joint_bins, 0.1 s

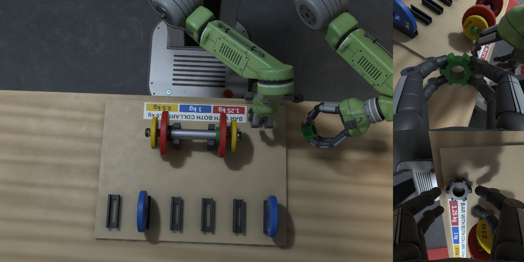R joints -49 6 73 24 48 -131 97, 404 181 82, -1 0 -100, 100 0 -1, 54, tips 18 -35 146, 18 35 147, -18 35 147, -18 -35 146. L joints 41 -8 87 18 121 -159 79, 472 306 148, 17 -77 -62, -86 -42 28, 27, tips 18 21 146, 18 -22 146, -18 -25 146, -18 21 146. Torso joints 723. Base. Camera 768 19 1327, -23 -1 -97, -4 100 0

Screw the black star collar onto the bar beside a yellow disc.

128 128 122 130 124 134 123 92 128 130 128 128 126 128 128 126 128 128 130 128 128 128 128 128 128 128 128 25 128 128 128 128 128 128 128 128 128 128 128 128 128 128 128 128
